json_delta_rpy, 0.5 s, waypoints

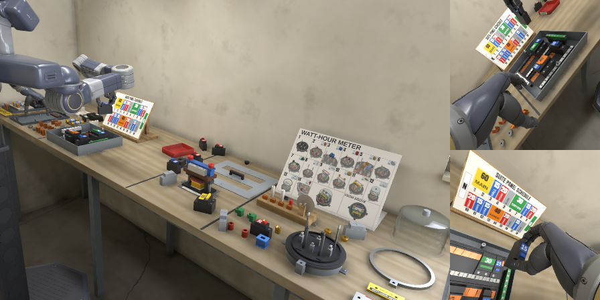R 557 -5 224, 0 0 -100, 88 -48 0, 39, tips 15 17 124, 23 71 125, 6 71 125, -10 42 56, -22 42 51. L 399 299 152, 0 0 -100, -77 64 0, 80, tips 14 1 125, 24 -94 126, 6 -94 126, -10 -40 66, -22 -39 60. Base. Camera -873 -1172 658, 89 30 -34, 35 -93 9

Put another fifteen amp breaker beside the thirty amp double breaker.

{"right": {"position": {"x": 11.9, "y": 127.6, "z": -61.2}, "rotation": {"roll": 0.2, "pitch": -0.2, "yaw": 9.5}, "grip": 0.25, "thumb": {"thumb_x": 1.6, "thumb_y": 21.9, "thumb_z": -4.1}, "index": {"index_x": -0.6, "index_y": -8.9, "index_z": -2.0}, "middle": {"middle_x": -0.4, "middle_y": -11.9, "middle_z": -4.0}, "ring": {"ring_x": -0.2, "ring_y": 0.3, "ring_z": -0.3}, "little": {"little_x": 0.4, "little_y": 0.0, "little_z": -0.1}}, "left": {"position": {"x": 0.1, "y": -0.2, "z": 0.1}, "grip": 0.85, "thumb": {"thumb_x": 0.1, "thumb_y": -0.2, "thumb_z": 0.0}, "index": {"index_x": 0.0, "index_y": -0.2, "index_z": 0.0}, "middle": {"middle_x": 0.0, "middle_y": -0.2, "middle_z": 0.0}, "ring": {"ring_x": 0.0, "ring_y": 0.0, "ring_z": 0.1}, "little": {"little_x": 0.4, "little_y": 0.0, "little_z": -0.6}}, "base": {"forward": -0.1, "left": -0.1, "turn_left": 0.0}}
